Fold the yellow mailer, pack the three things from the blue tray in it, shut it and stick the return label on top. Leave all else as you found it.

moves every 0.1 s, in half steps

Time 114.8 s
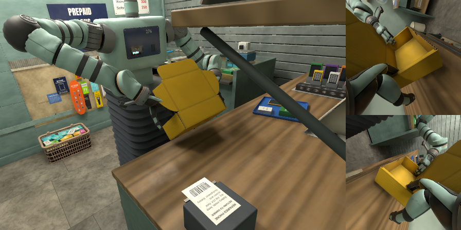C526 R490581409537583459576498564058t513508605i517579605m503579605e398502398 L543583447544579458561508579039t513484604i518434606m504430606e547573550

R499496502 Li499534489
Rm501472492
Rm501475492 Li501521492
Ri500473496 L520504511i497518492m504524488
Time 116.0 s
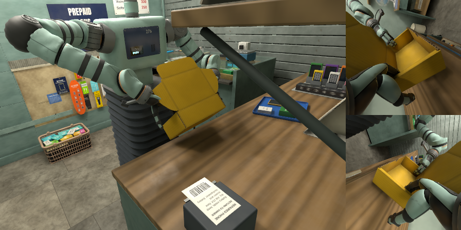C526 R491581410537584460576497565058t513503605i518574606m504573605e400502398 L541582446543579457562509578031t513484604i517442604m505439604e547573550

Ri500478498m500480494 Lm500521492
Li499510498m498521492
Ri500478498m499481494 Li499510498
R491500492i500479498 L513500506i500509498
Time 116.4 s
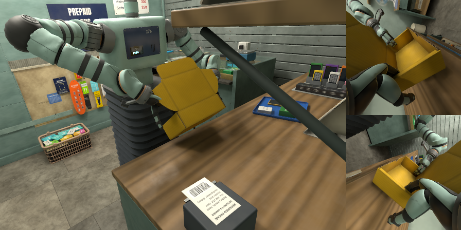C526 R491581410537584460576498565059t513503605i518574606m504574605e400502398 L541582446543579457562509578032t513484604i517440605m504438605e547573550

R493498496 L509498505
R498500496500502503500i500480498m500483495 L510502503504496501500i500509498
R503504490505500507500i500482498 L517508498506496505500i500508499m500521492
R508510484508500512500i500484498m500486496 L525516495512496510500i500506499
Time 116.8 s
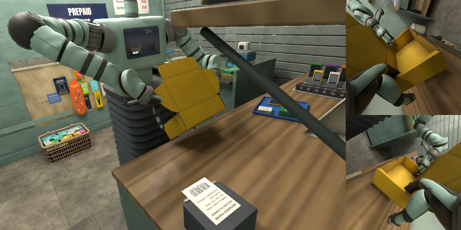C526 R493582409535586462576498565056t513502605i518571606m503571604e403500398 L542583445541582460561508579030t513484604i517443605m503440605e547573548

R514514480513502516500i500485499m500487497 L530522491517498514500i500504499
R519518477518502520500i500486499m501488498 L534528489517498517500i500503499m501518493
R520520475518502522500i500487499m501489498 L536532488520498519500i500502499
R519520474515502523500i500488499m501490498 L534530489520498519500i500501499m501517493
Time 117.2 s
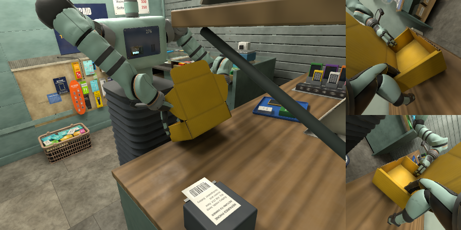C526 R497586406524593473576499565056t513502605i518571606m503571604e423489400 L546589442531590470560506579029t513484604i517443605m503440605e552569542

R516518474515502520500i500489499m500491498 L530528491519496518500i501500500
R512516476512502517500i501490500m500492499e582496529 L526526493516496515500i500499500m501516494
R508514481511500514500i501490500m500492499e559506522 L522524495514498511500i500499500
R503514484507500511500i500491500m500493499e535516511 L517522495511498509500i500498500m501515494
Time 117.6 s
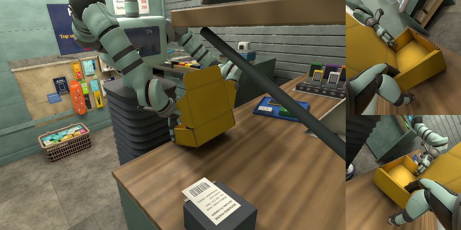C526 R502591402511598485576501565058t513502605i518573606m504573605e442487406 L550596439518597482560503580030t513484604i517441605m505440605e554566536

R503514484i500491500e516518503 L514520496
R503514484m500493499e507526495 L513522497i500497501m499514495
R501516486i500492499m500494499 L513522497501498498500
R500518487 L511522499
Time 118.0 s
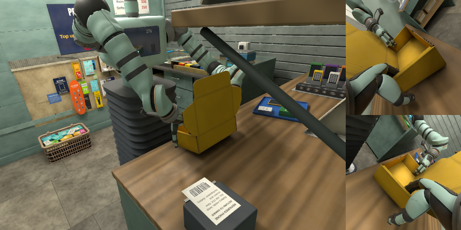C526 R503595400509598485576502565059t513502605i518574606m503574605e444492406 L552600438517597484559503580032t513484604i518438605m504440605e553566534

R500516487i500492499m500494499 L510520500m499513495
R499512489i500492500m500494499e499524494 L510516500
R498510490i500492501e497520495 L509514502m500512496
R499506494i500492501m500494500e497518495 L504508501
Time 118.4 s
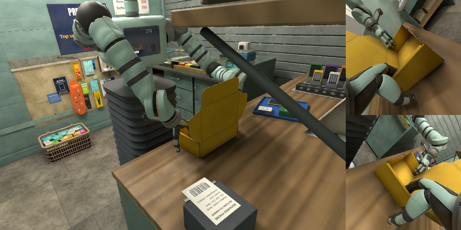C526 R505599398509598485576502565061t513502605i518576605m503575605e445496406 L553605437517597484559503580032t513484604i517438606m503440605e552567533

R500502500i500492501 L498504499m500511496
R503498505m500495500 L493500496
R508498509 L489498494m500508497
R508498509i500496500 L491498492m500505499
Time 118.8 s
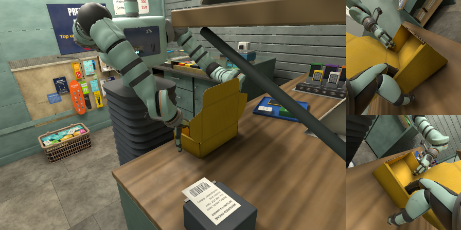C526 R506599400509598485576503565055t513502605i518570606m503571605e445497406 L551605435518597484559502581028t513484604i517438606m503448602e551567532

Ri500499500m500502500 Lm501500500
Ri500502500m500505500e497506497
Ri500505500m500505500 Lm500491503
Ri500506500m500504500 Lm500490503
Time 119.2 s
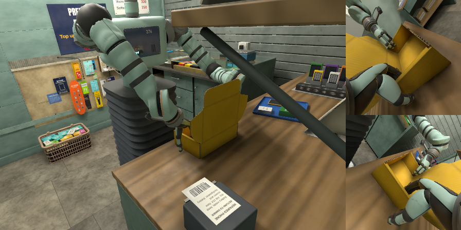C526 R507599400509598485576503564059t513502605i518572606m503575605e445497405 L551605435518597484559502581030t513484604i517438606m504444604e551568531

Ri500505499
hold
L497498503
L496496505
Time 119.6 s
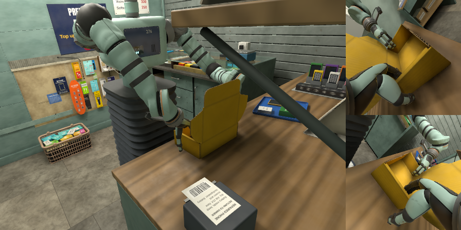C526 R507599400509598485576503564061t513502605i518576605m503576605e445497405 L551605435518597484559502581033t513484604i517438606m504438605e551568531

hold
hold
R497490503 L497490503
R494458513e487470497 L495456509
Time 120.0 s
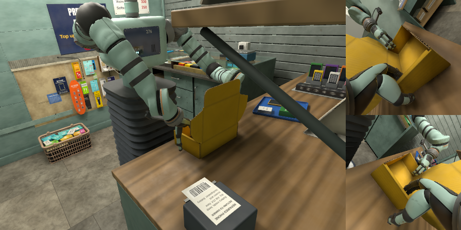C526 R506597400509598485576503564061t513502605i518576605m503576605e445497405 L551603436518597484559502581033t513484604i517438606m504438605e551568532

R485428521 L493420518e521482506
R459430518498500499500 L492408529500494497500
R431448511497500497500 L493418541500486497500
R416462501497500495500 L498440550499476494500
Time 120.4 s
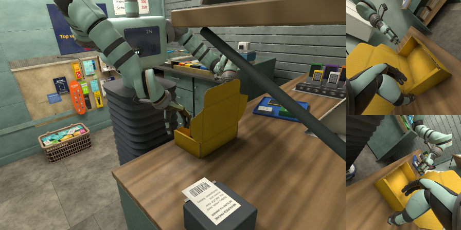C526 R496584403511598482577503564061t513502605i518576605m503576605e433484404 L550585443521597485552502585033t513484604i517438606m504438605e557563536

R409476495497502495500 L503466559499470492500
R404482494495502496500 L505476561499466492500
R404482497495500496500 L506478562498466493500
R407480497495500496500 L506480562499466492500e495508545
